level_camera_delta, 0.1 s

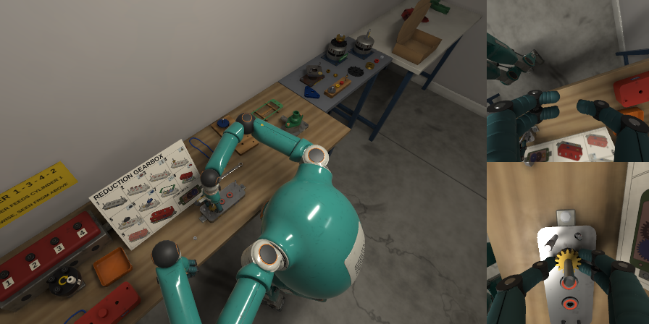R -113 1153 586, -1 100 0, -69 -1 72, 32, tips 0 -26 145, 12 24 147, -12 23 146. L -190 997 245, 1 100 0, -93 1 -36, 22, tips 0 20 129, 12 -19 130, -12 -19 130. Base. Camera 1195, 2 81 59, 100 -2 0

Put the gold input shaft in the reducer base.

R500491500500500500502t500499500i500502500m500502500 L500500500500500500501t500499500i500500500m500500500 B500500500
